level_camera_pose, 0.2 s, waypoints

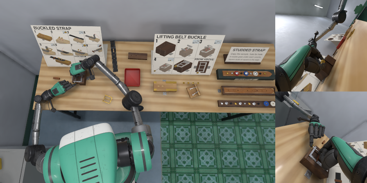R -398 1084 421, -25 97 -5, -95 -25 -19, 0, tips 21 44 80, 17 50 125, 6 43 74, -10 40 66, -22 39 60. L -422 1100 370, 62 49 61, -62 78 0, 2, tips 15 -35 124, 18 -60 125, 6 -45 62, -10 -43 55, -22 -42 51. Base. Camera 1149, 1 96 28, 100 -1 0
R401771355475597495405475481000t500500500i500500500m500500500r500500500l500500500 L395775343562549561438578500002t500500500i500500500m500500500r500500500l500500500 B500500500

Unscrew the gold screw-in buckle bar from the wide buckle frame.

Ri499503500m500500501l500499500 L395775342558554561432573500000t503482493i501518493m500500501
